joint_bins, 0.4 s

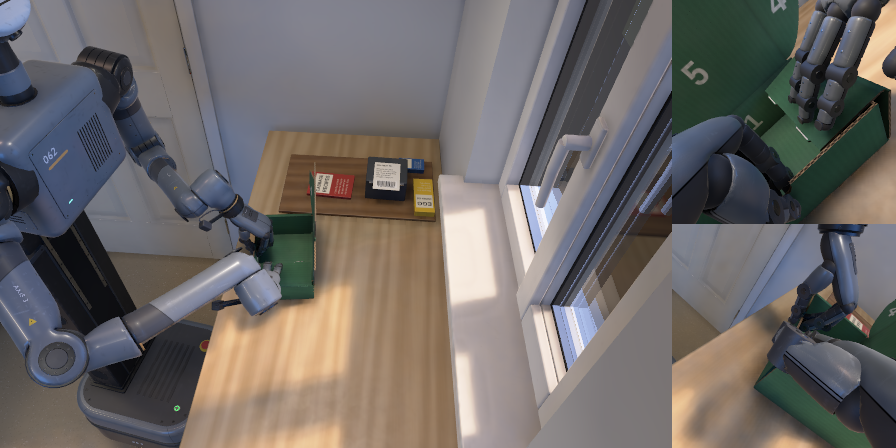R joints 39 38 -51 96 85 -70 -58, 490 -39 881, -1 -1 -100, -28 96 0, 41, tips 61 91 67, 34 145 94, 6 151 101, -22 144 97. L joints -10 19 -39 123 -15 -82 50, 416 117 878, -8 -3 -100, -98 -15 9, 0, tips 16 -38 124, 24 -53 125, 6 -51 123, -13 -49 121. Torso joints 741. Base. Camera 818 -642 1896, -16 65 -74, 97 24 0

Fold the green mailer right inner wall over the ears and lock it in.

127 126 126 125 127 130 126 106 129 128 129 128 128 128 128 128 128 128 128 128 129 128 129 127 129 128 127 0 128 128 128 128 128 128 128 128 128 128 128 128 128 128 128 128
